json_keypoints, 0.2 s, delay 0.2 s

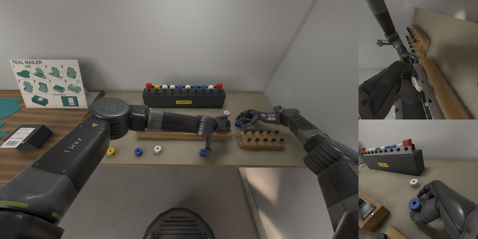R 590 -363 23, -12 73 -67, 99 16 0, 27, tips 15 18 124, 15 76 125, 6 44 74, -10 40 66, -21 39 60. L 512 -198 71, 66 0 -75, 0 100 0, 21, tips 15 -22 125, 15 -70 126, 6 -45 63, -10 -43 56, -22 -42 51. Base. Head 0 45. Camera 94 -3 585, 68 0 -73, 0 -100 0
{"right": {"points": [604.9, -450.8, 103.0, 567.3, -366.8, 22.7, 613.3, -359.2, 22.6], "thumb": [15.3, 18.1, 124.4], "index": [15.3, 75.9, 125.4], "middle": [5.9, 43.5, 74.4], "ring": [-9.9, 40.3, 66.2], "little": [-21.5, 39.4, 59.6]}, "left": {"points": [432.6, -198.6, 160.7, 512.0, -178.2, 70.7, 512.0, -218.7, 70.7], "thumb": [14.6, -21.7, 124.5], "index": [14.7, -69.6, 125.6], "middle": [6.4, -44.7, 63.0], "ring": [-10.1, -43.2, 55.8], "little": [-21.9, -41.6, 51.3]}, "base": [0.0, 0.0, 0.000], "head": [-0.001, 0.783]}

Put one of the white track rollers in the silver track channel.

{"right": {"points": [604.6, -451.1, 96.4, 571.7, -366.4, 15.9, 608.2, -360.4, 15.8], "thumb": [15.4, 24.4, 124.4], "index": [15.4, 67.9, 125.4], "middle": [6.1, 43.6, 74.2], "ring": [-10.0, 40.3, 66.3], "little": [-21.3, 39.4, 59.7]}, "left": {"points": [432.3, -197.6, 183.8, 511.5, -171.3, 93.7, 511.9, -223.4, 93.9], "thumb": [14.6, -13.2, 124.5], "index": [14.7, -79.7, 125.6], "middle": [6.4, -43.7, 69.0], "ring": [-10.2, -42.2, 57.8], "little": [-21.9, -39.6, 55.3]}, "base": [0.0, 0.1, 0.000]}
